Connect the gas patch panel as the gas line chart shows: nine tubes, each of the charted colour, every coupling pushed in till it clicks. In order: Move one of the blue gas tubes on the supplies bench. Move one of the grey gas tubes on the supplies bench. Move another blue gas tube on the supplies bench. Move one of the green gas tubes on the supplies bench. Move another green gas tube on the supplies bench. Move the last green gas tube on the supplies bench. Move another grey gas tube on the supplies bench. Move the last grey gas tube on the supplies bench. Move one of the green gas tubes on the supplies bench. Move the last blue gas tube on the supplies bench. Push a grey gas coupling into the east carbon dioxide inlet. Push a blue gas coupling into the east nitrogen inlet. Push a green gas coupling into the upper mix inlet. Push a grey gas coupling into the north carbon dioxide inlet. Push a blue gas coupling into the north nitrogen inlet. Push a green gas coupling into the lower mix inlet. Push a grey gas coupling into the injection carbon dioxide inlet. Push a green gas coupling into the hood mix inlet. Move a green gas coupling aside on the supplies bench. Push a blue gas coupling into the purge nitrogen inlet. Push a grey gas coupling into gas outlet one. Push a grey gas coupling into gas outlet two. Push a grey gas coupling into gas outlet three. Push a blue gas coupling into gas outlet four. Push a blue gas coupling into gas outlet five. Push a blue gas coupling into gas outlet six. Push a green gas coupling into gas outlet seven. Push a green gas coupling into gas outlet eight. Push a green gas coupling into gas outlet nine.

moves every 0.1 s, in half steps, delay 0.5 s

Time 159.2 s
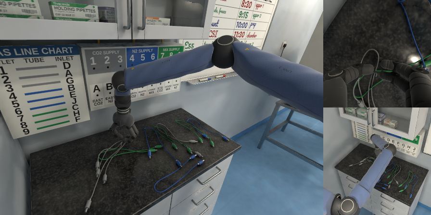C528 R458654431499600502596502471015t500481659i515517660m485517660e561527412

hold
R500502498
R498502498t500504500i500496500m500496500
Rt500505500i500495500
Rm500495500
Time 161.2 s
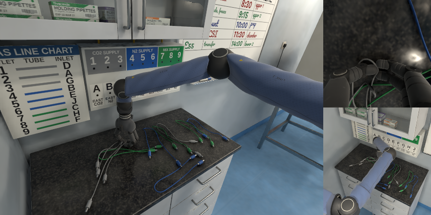C528 R459661432500600500595500469000t500491658i515506659m485506659e560534412

R500464490498504500500
R498444480493512504500
R495430466487520507500
R493416444478534511500
R490408422469548517500
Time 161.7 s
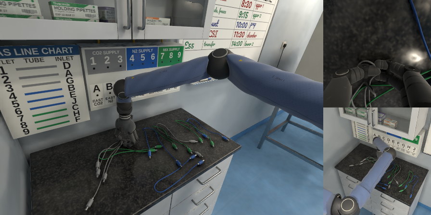C528 R458661432500600500595500469000t500495655i515503657m485503658e560534412

R490406410464556524500
R491406408463558530500e621528561
R492402414464554536500e632532559
R496396423465548540500e642540555
R501400436470538541500e629548543
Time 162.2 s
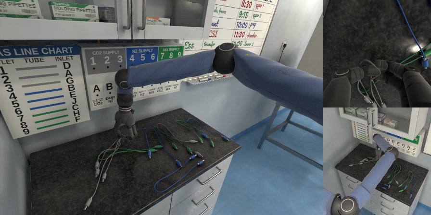C528 R457645423493599489587501451000t500495655i515503657m485503658e572529419

R504408450475528538500e615550534
R503424463480518533500e593542524
R503436473484514530500e575536515
R503444477487512525500e566532513
R506444480489510525500e561530510
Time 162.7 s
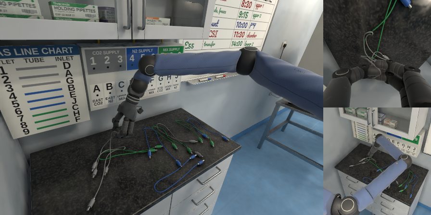C528 R454619401457586473555501416000t500495655i515503657m485503658e604536433

R507444482489508525500e557526507
R507446482489508525500e550528504
R505448483491508524500
R505448485492508522500
R505450487492506522500
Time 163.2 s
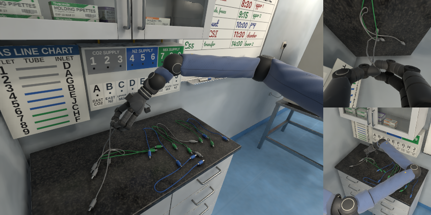C528 R455601394432568471540501408000t500495655i515503657m485503658e622542437

R505448487492506522500
R505446487493506524500
R507442486493506526500
R507442486493506526500
R506446489495504524500e533520499
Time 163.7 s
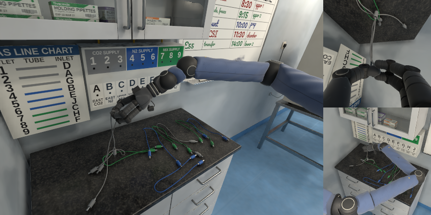C528 R456587390419551472533500406000t500495655i515503657m485503658e633548439

R504464491497502517500e522508499
Re512504500
hold
hold
hold
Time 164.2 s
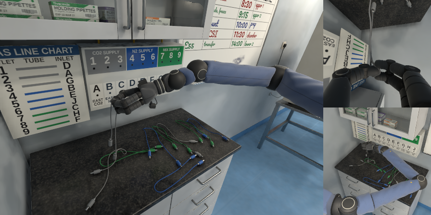C528 R457573388409531474527500404000t500495655i515503657m485503658e642553439

hold
hold
hold
R499496496
hold
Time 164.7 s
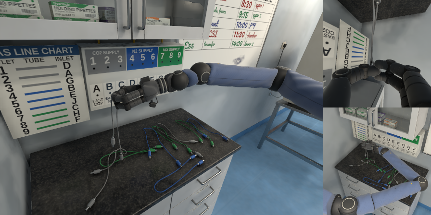C528 R457570388407526474527500404000t500495655i515503657m485503658e643553439

hold
hold
hold
hold
hold
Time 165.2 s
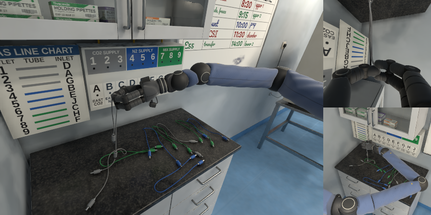C528 R457570387407526474527500404000t500495655i515503657m485503658e643553439

hold
hold
hold
hold
hold
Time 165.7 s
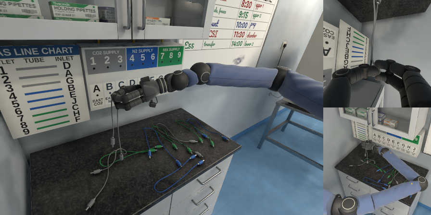C528 R457570387407526474527500404000t500495655i515503657m485503658e643553439

hold
hold
hold
hold
hold
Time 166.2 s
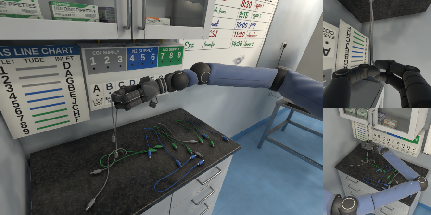C528 R457570387407526474527500404000t500495655i515503657m485503658e643553439

hold
hold
hold
hold
hold
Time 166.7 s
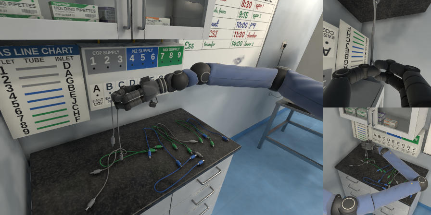C528 R457570387407526474527500404000t500495655i515503657m485503658e643553439

hold
hold
hold
hold
hold
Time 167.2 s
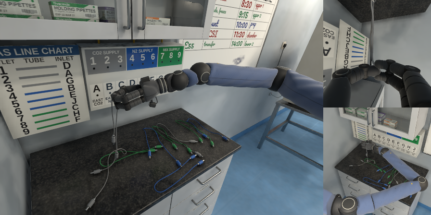C528 R457570387407526474527500404000t500495655i515503657m485503658e643553439

hold
hold
hold
hold
hold
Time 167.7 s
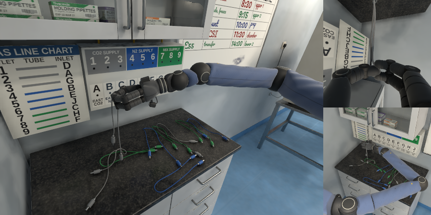C528 R457570387407526474527500404000t500495655i515503657m485503658e643553439

hold
hold
hold
hold
hold
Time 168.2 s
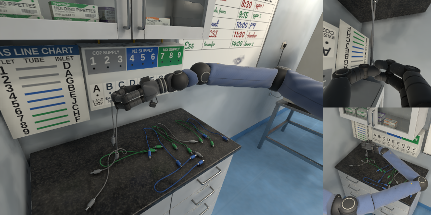C528 R457570387407526474527500404000t500495655i515503657m485503658e643553439

hold
hold
hold
hold
hold
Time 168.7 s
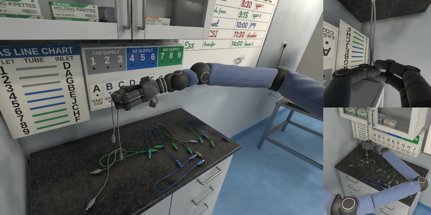C528 R457570387407526474527500404000t500495655i515503657m485503658e643553439

hold
hold
hold
hold
hold
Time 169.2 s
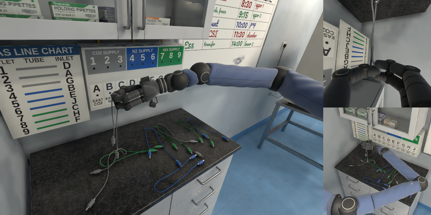C528 R457570387407526474527500404000t500495655i515503657m485503658e643553439

hold
hold
hold
hold
hold
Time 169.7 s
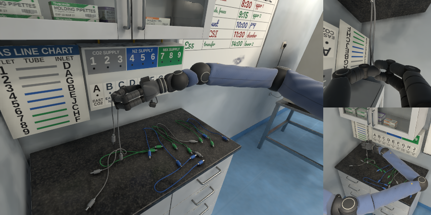C528 R457570387407526474527500404000t500495655i515503657m485503658e643553439

hold
hold
hold
hold
hold
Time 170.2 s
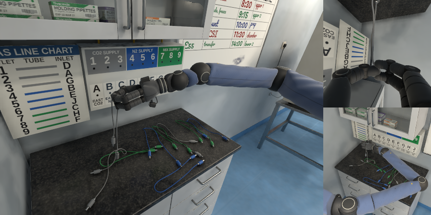C528 R457570387407526474527500404000t500495655i515503657m485503658e643553439

hold
hold
hold
hold
hold
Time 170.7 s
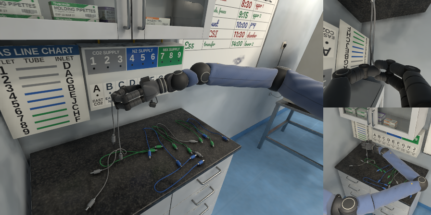C528 R457570387407526474527500404000t500495655i515503657m485503658e643553439

hold
hold
hold
hold
hold
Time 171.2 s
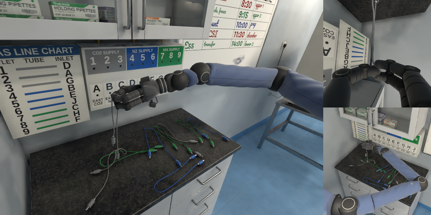C528 R457570387407526474527500404000t500495655i515503657m485503658e643553439

hold
hold
hold
hold
hold
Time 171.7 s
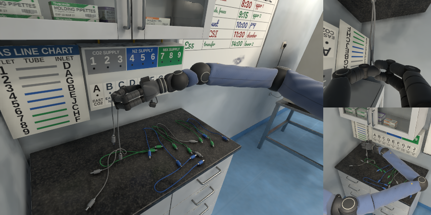C528 R457570387407526474527500404000t500495655i515503657m485503658e643553439

hold
hold
hold
hold
hold
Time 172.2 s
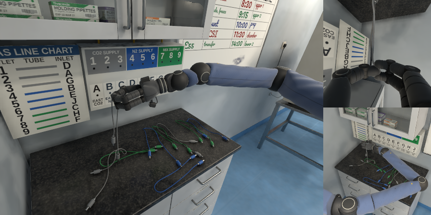C528 R457570387407526474527500404000t500495655i515503657m485503658e643553439

hold
hold
hold
hold
hold
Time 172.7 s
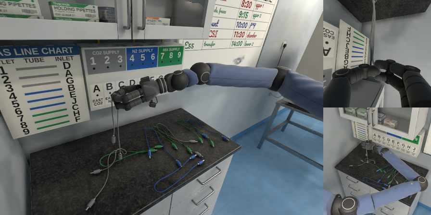C528 R457570387407526474527500404000t500495655i515503657m485503658e643553439

hold
hold
hold
hold
hold
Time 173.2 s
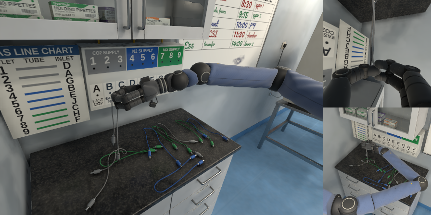C528 R457570387407526474527500404000t500495655i515503657m485503658e643553439

hold
hold
hold
hold
hold
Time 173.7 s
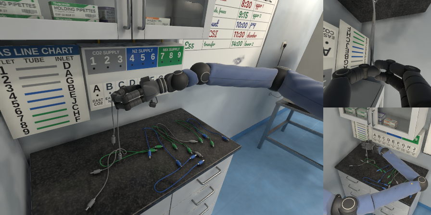C528 R457570387407526474527500404000t500495655i515503657m485503658e643553439

hold
hold
hold
hold
hold
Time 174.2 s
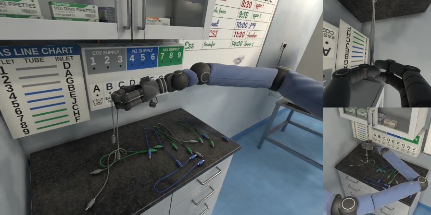C528 R457570387407526474527500404000t500495655i515503657m485503658e643553439

hold
hold
hold
hold
hold
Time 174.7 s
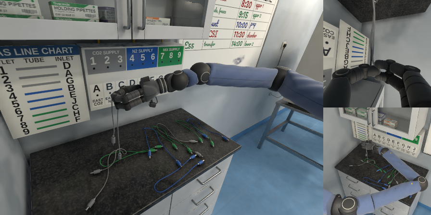C528 R457570387407526474527500404000t500495655i515503657m485503658e643553439

hold
hold
hold
hold
R505498495
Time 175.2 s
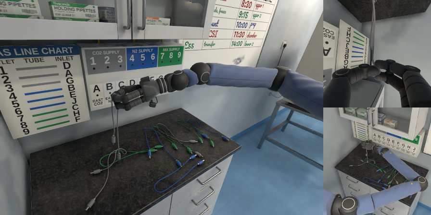C528 R457570387407526474527500404000t500495655i515503657m485503658e643553439

R513498493
R523496491
R532496487
R546498484
R556498482
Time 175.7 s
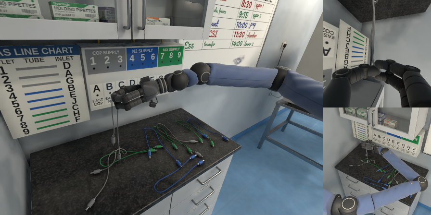C528 R457570387407526474527500404000t500495655i515503657m485503658e643553439

R565496480
R573496477
R578498474e581500487
R578498474e583496485
R577502476e580496482
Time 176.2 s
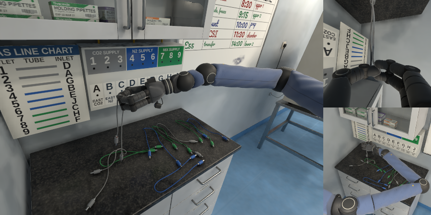C528 R466570386407526474527500404000t500495655i515503657m485503658e652553438

R575508476
R567512480
R560516482
R550522484
R540528486
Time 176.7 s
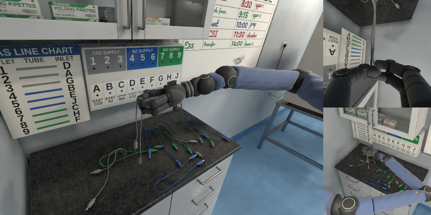C528 R485570381407526475526501404000t500495655i515503657m485503658e671553435

R526530488
R515534495
R500546500501498494500
R487558509503500485500
R474566522504500479500e464502514
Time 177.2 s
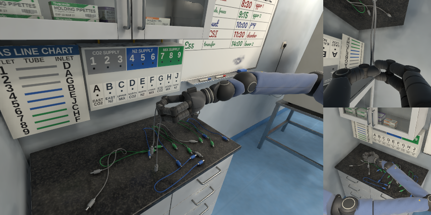C528 R502575377407526474527501404000t500495655i515503657m485503658e687554431

R461570537505502476500e449496519
R447568552507504474500
R438566566510504471500
R438566574514504467500
R446572574517506464500e398482521
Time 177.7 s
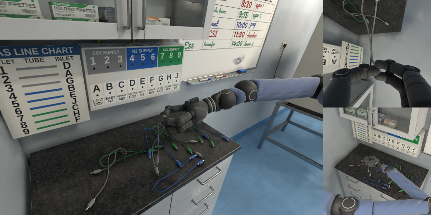C528 R502588378409532474527500404000t500495655i515503657m485503658e684556432

R456576572522508459500e389474519
R465584570527510454500
R473588567529510451500
R477592566530512449500e351466502
R475590566526512448500e342468494
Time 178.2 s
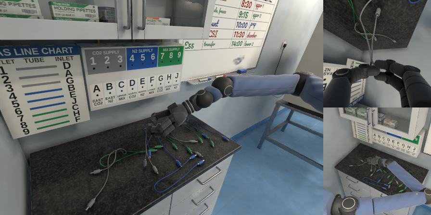C528 R488608394419555480525501403000t500495655i515503657m485503658e661555437

R471582567520512447500e331474484
R469576570512512449500e331480473
R465566570504510450500
R468560564499508457500
R472554551499506465500e366490456
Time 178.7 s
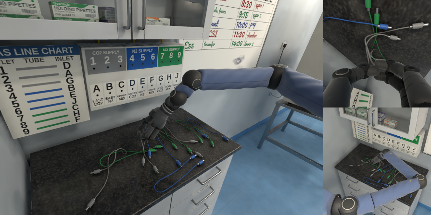C528 R480632413446584501522515404000t500495655i515503658m485503658e627548438

R481550537501504477500t500511493i500491494m500490494e394490461
R486536523503502487500t500501498i500500498m500500498e426498470
R494524511503502493500t500490502i500511501m500511501
Rt500486503i500515502m500514502
R500500498502500500500t500483505i500516503m500515503
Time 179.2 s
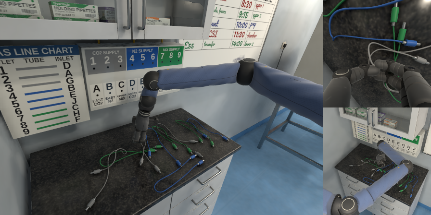C528 R472652432485599507521510403000t500495655i515503658m485503658e589545429

R501498496t500490503i500509502m500508502
Rt500498501i500502501m500503501
Rm500499500
Rm500499500
hold
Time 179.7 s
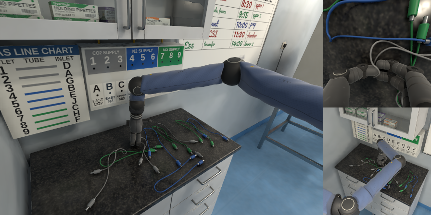C528 R470660436494600508520509402006t500485657i515513659m485513659e580544425

R501486496e498492498
R504468491e497468496
R510444482e506454499
R518424470e516434499
R511420453498520500500e505436493
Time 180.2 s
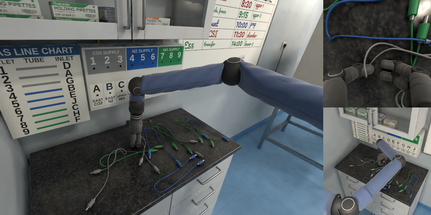C528 R470660436494599508520509403015t500481659i515518660m485518660e580544425

R486432433493554504500e483466487
R460456426489582506500e464504485
R445470432489592508500e451520481
R439478443490592510500e451526481
R435480450492592512500e451528479
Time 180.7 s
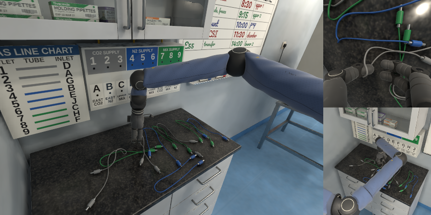C528 R473646431493599509515510402015t500481659i515518660m485518660e583530425

R434480458495594513500e450526478
R435480464497594515500e450522476
R441484473501588514500e447504470
R449486480502578512500e445472462
R460486486502564510500e451454461
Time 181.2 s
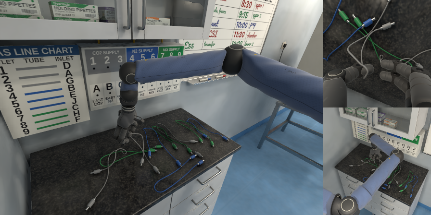C528 R459638415491599506440500420015t500481659i515518660m485518660e573532420

R476488493504548507500e463458467
R487490497503528505500e477472478
R495494497501512504500
hold
R502498498500500500500
